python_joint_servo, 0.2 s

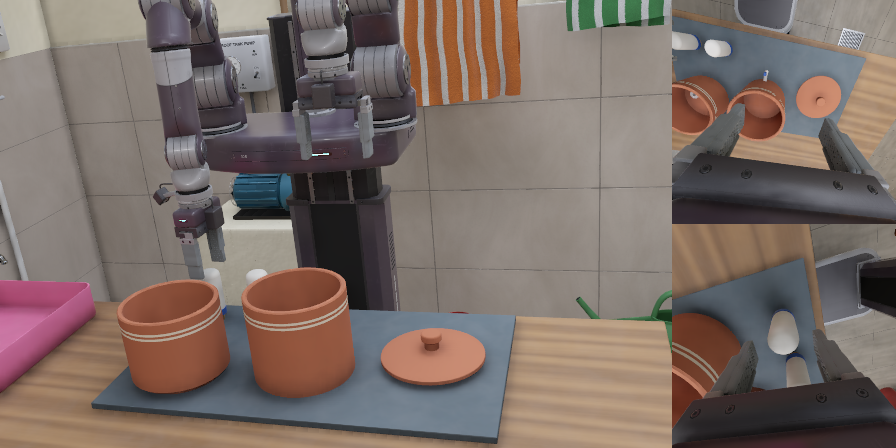R joints -15 30 29 115 1 6 -71, 345 -114 130, -1 0 -100, -100 9 1, 70. L joints 0 4 15 110 0 50 0, 391 187 359, 1 0 -100, 0 100 0, 94. Torso joints 807. Base. Camera 1516 558 663, -89 -31 -34, -28 95 -11
right.servo_j([-0.256, 0.520, 0.512, 2.007, 0.012, 0.108, -1.237])
right.gripper.move(0.070)
left.servo_j([-0.005, 0.070, 0.268, 1.918, 0.003, 0.878, 0.003])
left.gripper.move(0.094)
torso.move(0.807)
base.move(0.000, 0.000, 0.000)

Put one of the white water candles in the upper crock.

right.servo_j([-0.257, 0.557, 0.531, 1.984, 0.015, 0.074, -1.239])
left.servo_j([-0.005, 0.067, 0.268, 1.921, 0.003, 0.877, 0.003])
